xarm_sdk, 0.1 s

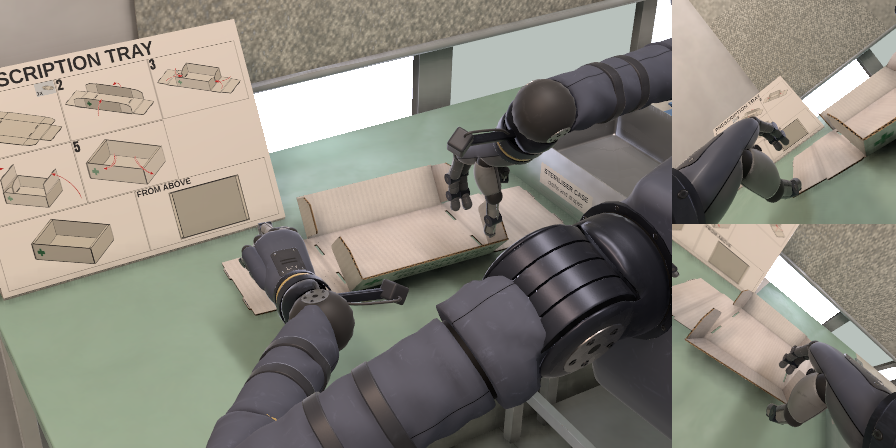R 479 -25 105, 1 0 -100, 99 -12 1, 56, tips 15 11 125, 23 83 126, 7 80 126, -10 40 66, -22 39 60. L 555 234 63, 66 -14 -74, -72 15 -67, 52, tips 16 -13 124, 23 -80 125, 6 -79 125, -10 -40 66, -22 -39 59. Base. Camera -473 782 882, 72 -44 -54, -53 -84 -1
right.set_servo_cartesian([478.6, -24.6, 105.1, 179.7, -0.3, 83.3])
right.set_gripper_position(492)
right.move_thumb(15.0, 10.6, 124.7)
right.move_index(23.4, 82.6, 125.7)
right.move_middle(6.5, 79.6, 125.6)
right.move_ring(-10.0, 40.2, 66.3)
right.move_little(-21.7, 39.0, 60.0)
left.set_servo_cartesian([554.5, 233.6, 63.5, -137.6, 0.0, -101.6])
left.set_gripper_position(460)
left.move_thumb(15.5, -12.7, 124.5)
left.move_index(23.3, -80.2, 125.4)
left.move_middle(6.5, -79.0, 125.4)
left.move_ring(-9.8, -40.0, 65.8)
left.move_little(-21.6, -38.9, 59.5)
base.move(0.0, 0.0, 0.0)

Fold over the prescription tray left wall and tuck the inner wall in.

right.set_servo_cartesian([478.0, -25.3, 91.9, 180.0, 0.1, 82.3])
right.set_gripper_position(431)
right.move_thumb(15.0, 14.6, 124.7)
right.move_index(23.4, 78.6, 125.7)
right.move_middle(6.5, 76.3, 125.6)
right.move_ring(-10.0, 40.3, 66.7)
right.move_little(-21.4, 39.1, 60.2)
left.set_servo_cartesian([554.6, 232.8, 63.6, -137.7, 0.1, -101.7])
left.set_gripper_position(452)
left.move_thumb(15.5, -13.5, 124.6)
left.move_index(23.3, -79.9, 125.6)
left.move_middle(6.5, -80.0, 125.4)
left.move_ring(-9.8, -40.0, 66.8)
left.move_little(-20.8, -38.6, 59.7)
